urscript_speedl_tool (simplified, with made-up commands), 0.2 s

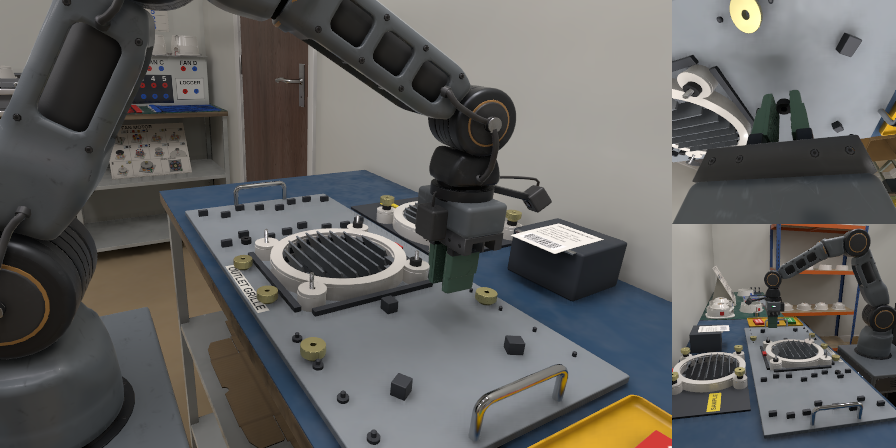R 147 253 506, 0 100 0, 41 0 -91, 17. Base. Camera 1129, 1 35 94, 100 -3 0

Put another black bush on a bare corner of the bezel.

speedl(in_tool([-0.115, -0.078, -0.045, 0.00, 0.00, 0.00]), a=5)
rq_move(255)
set_base([0.000, 0.000, 0.00])
